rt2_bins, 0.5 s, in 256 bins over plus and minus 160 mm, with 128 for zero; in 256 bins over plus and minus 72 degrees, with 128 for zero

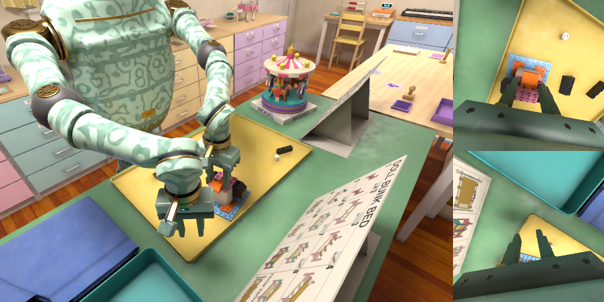R 648 -209 115, -1 1 -100, -71 -71 0, 31. L 575 -49 108, -1 0 -100, -98 -22 1, 42. Base. Camera 934 -383 598, -55 56 -62, 72 69 -1

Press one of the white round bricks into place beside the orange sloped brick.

0 128 128 128 128 128 128 182 128 128 145 128 128 128 158 128 128 128
